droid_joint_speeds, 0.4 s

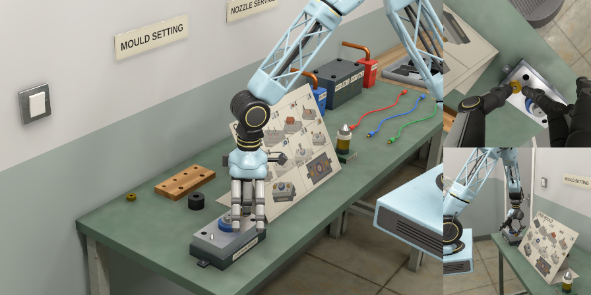R joints -15 31 32 119 -27 37 -72, 477 375 97, 0 0 -100, -75 66 0, 17, tips 0 -21 175, 30 116 164, 0 19 177, -30 115 165. Torso joints 528. Base. Camera -574 1440 1023, 66 -61 -45, -67 -74 2

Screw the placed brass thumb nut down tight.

[0.00, 0.03, 0.00, 0.00, -0.01, -0.01, -0.02, 0.77, 0.000, -0.021, 0.002, 0.000, 0.022, -0.019, 0.000, 0.024, 0.003, 0.000, 0.022, -0.019, 0.000, 0.000, 0.000, 0.000]
